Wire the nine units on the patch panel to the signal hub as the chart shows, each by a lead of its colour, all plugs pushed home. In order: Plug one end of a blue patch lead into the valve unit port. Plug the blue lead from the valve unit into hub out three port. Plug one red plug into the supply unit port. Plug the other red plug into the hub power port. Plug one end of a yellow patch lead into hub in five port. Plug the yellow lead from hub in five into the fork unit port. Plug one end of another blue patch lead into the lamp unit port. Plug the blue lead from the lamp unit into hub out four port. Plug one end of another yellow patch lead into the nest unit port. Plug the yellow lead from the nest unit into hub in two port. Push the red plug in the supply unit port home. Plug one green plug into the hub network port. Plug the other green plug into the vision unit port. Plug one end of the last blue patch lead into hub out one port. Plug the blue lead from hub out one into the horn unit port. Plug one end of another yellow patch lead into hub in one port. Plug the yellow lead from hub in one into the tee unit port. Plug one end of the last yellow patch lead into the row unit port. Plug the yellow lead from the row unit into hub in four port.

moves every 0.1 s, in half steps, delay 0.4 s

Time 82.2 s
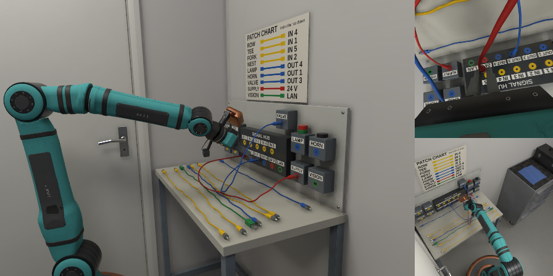C510 R539567517575560529463500593013

hold
hold
hold
hold
hold
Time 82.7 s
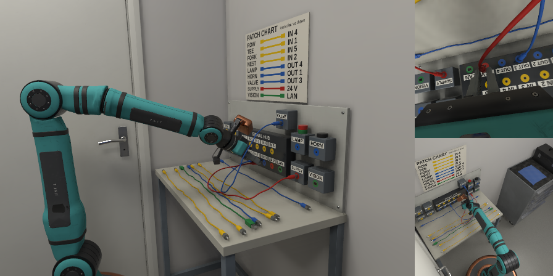C510 R545573520575560530463500593013

hold
hold
hold
hold
R516510507
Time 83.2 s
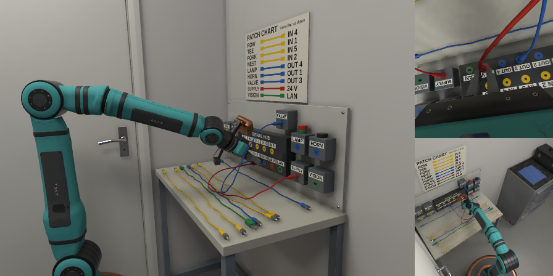C510 R546573520575560530463500593013

R531520514
R543528518
R545528518
R539520516
R533510514
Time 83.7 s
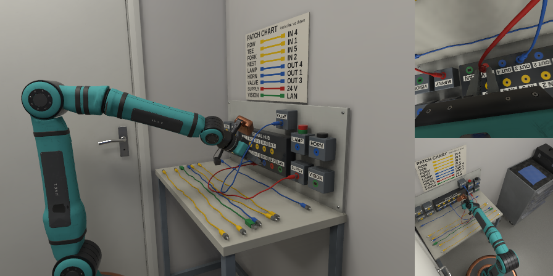C510 R547574520575560530463500593013

R527504511
R523498511
R520498509
R520498509
R520498507
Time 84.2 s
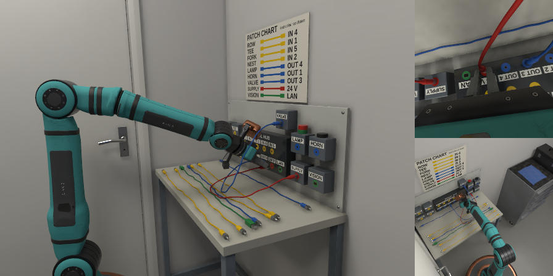C510 R555578523574560530463500593013

R520498509
R518498507
hold
R512498505502500496500
hold
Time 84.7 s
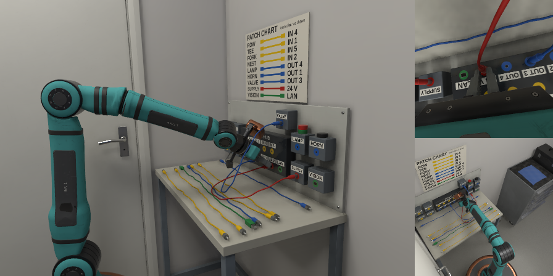C510 R558578525574560530463500593013

hold
hold
hold
R506498502
R502498500
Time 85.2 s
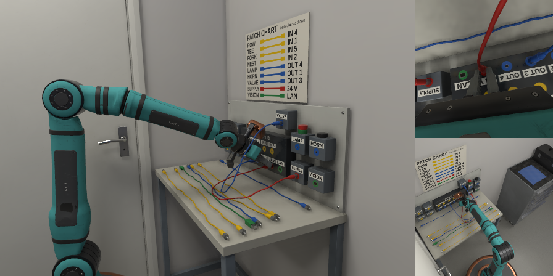C510 R558578525574561530463500593013

R498498500
R496498498
R494498498
hold
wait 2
R496498498500500502514
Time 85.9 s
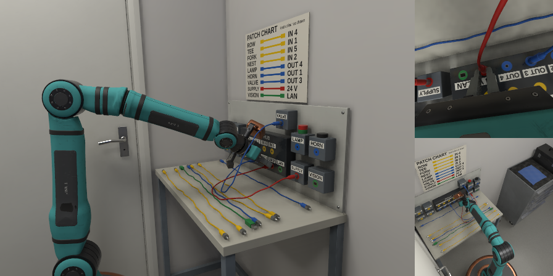C510 R558578525575560530463500593013

R496498498500500502509
hold
hold
R488486497
R472466491
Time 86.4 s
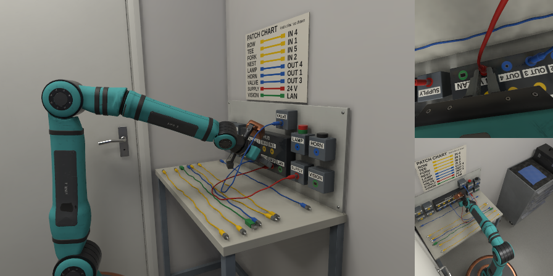C510 R558578525575559530463500593027

R449436483
R427410474
R415388470500506498500
R410376466498516498500
R412370466498528500500
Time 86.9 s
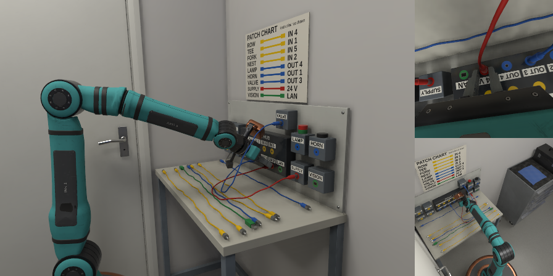C510 R556576524574560530463499593022

R416364466498538500500
R420364460500546500500
R426366448500552498500
R437374431500556498500
R454392412498558498500
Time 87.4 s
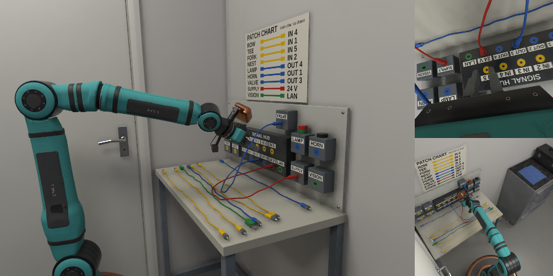C510 R541556518577559524470500595022

R473412393498558498506
R490436377498558498500
R507458362498556498500
R519476351498556498500
R530498345498556498500
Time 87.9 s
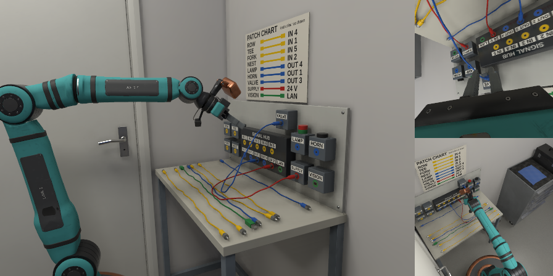C510 R529533507580559498502500600022

R533520349498558498500
R531546361498554500500
R526574377498550500500
R521602399498542500500
R516628421498532500500
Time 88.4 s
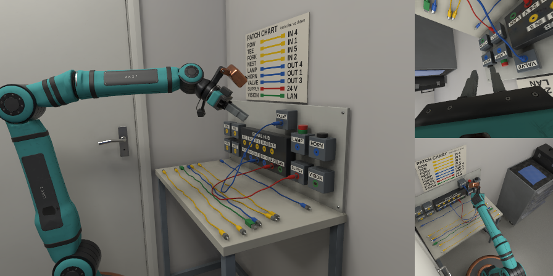C510 R532527481575558470537500593028

R511646444498522500500
R506656466500516500500
R501660482500514500500
R498662492500512500500
R496654496500512500500
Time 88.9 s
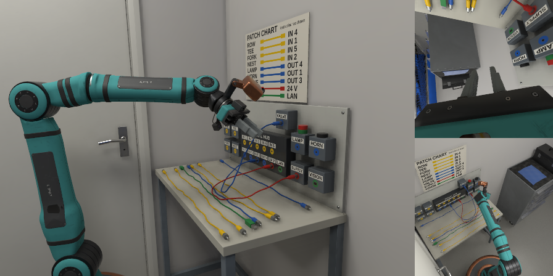C510 R537542461564558449562501579028

R494638498500510500500
R496612500500508500500
R496580500500506500500
R496552500
R496532500
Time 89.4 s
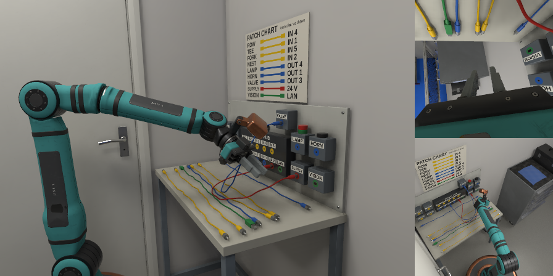C510 R538572457559557444569501573028

R496516500
R498508502
hold
hold
hold
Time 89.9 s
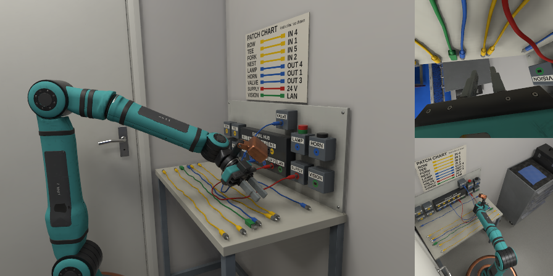C510 R537586457557557442571501571028

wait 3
R496496502
hold
hold
R500516498498504498500
R504534496496506496500
R506548494496506496500
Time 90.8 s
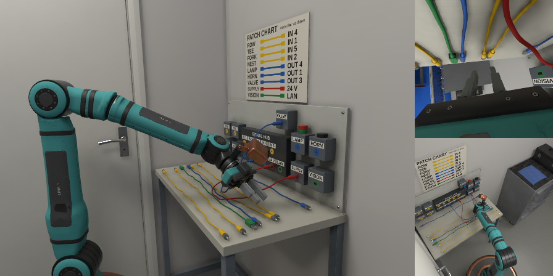C510 R537587458557558442571501571028

R506548494496504496500
R502542496
R500536498498502498500
R504528500
R508518500
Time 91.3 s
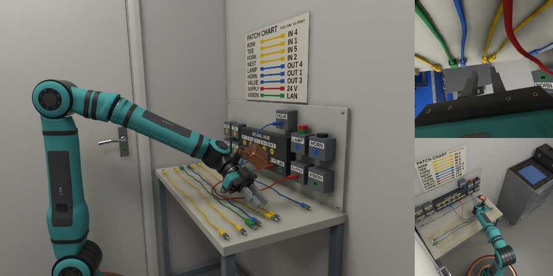C510 R538592457557556439573501569028

R514508497
R516502493
R517500485
R515500479
R511498477
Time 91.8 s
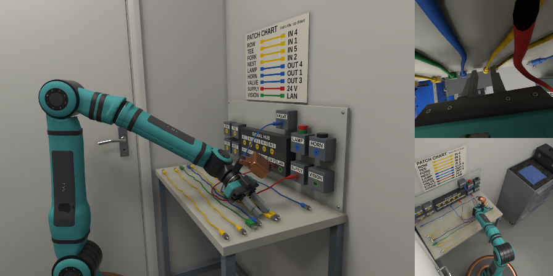C510 R539598457557555439573500568028

R509500478
hold
hold
hold
hold
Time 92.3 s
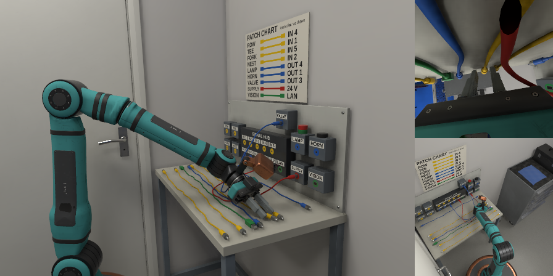C510 R542598454557555439573500568028

R500496498498500498472
hold
hold
hold
R498498500
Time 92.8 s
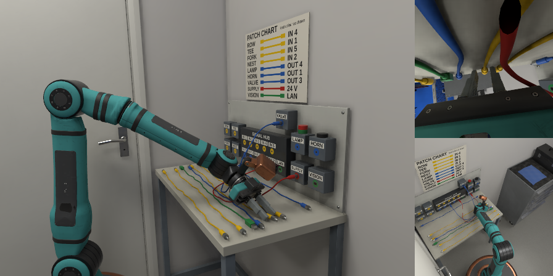C510 R543598453556556439573500568028

hold
hold
hold
hold
R488472501
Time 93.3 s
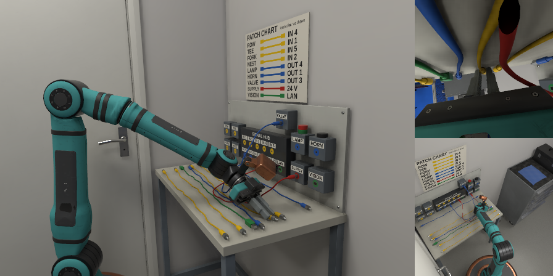C510 R543598453556556439573500568012

R474444501
R458404502
R444374503
R440356501
R440350499
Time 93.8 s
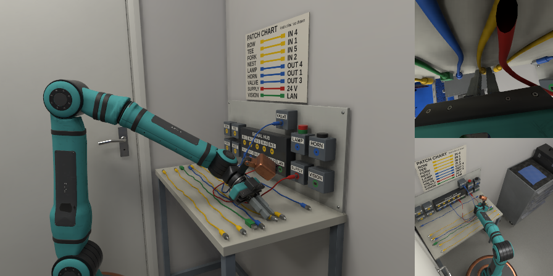C510 R542596453557555439573500568012

R436352503500496500500
R427360514500492500500
R412372532500480500500
R402386547500468502500
R393398563500458502500
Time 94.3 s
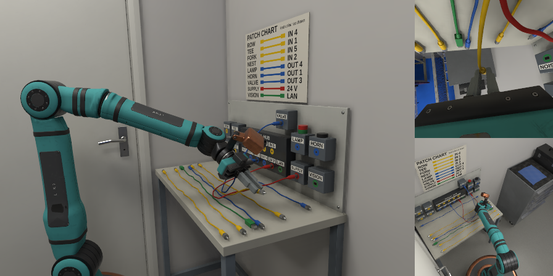C510 R532571452557555439573500568012

R394404575500452502500
R407410592502450502500
R431414607502448504500
R466426624502446504500
R501438636502444504500
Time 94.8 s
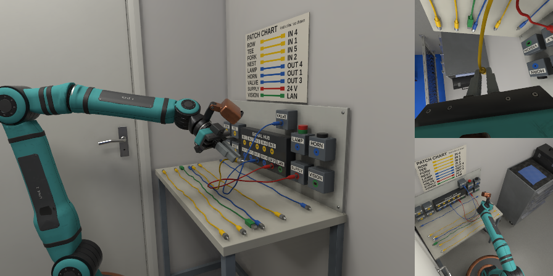C510 R514550461567555450559501581012

R537454644502444504500
R563466647502446504500
R585486642502446504500
R599504635502446502500
R608528623502446502500
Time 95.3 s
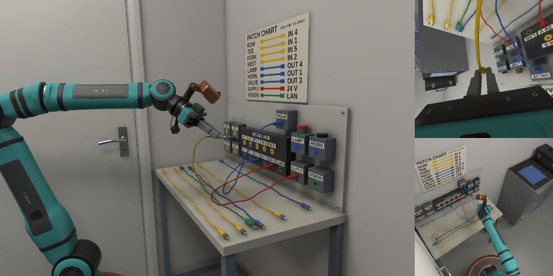C510 R508537483578557475529502596012

R615548608502448502500
R618568592502450502500
R616582576502452502500
R607586557502456502500
R592580543502462502500
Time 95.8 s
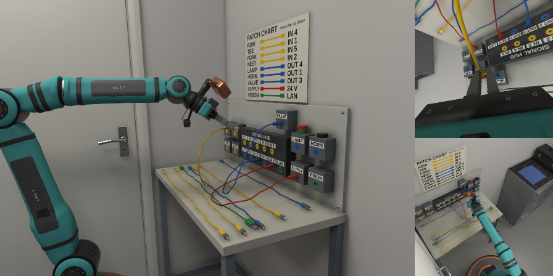C510 R524538508580559502495503600012

R571564530502472500500
R549546520502480500500
R531528512
R518516507
R508508504500496500500
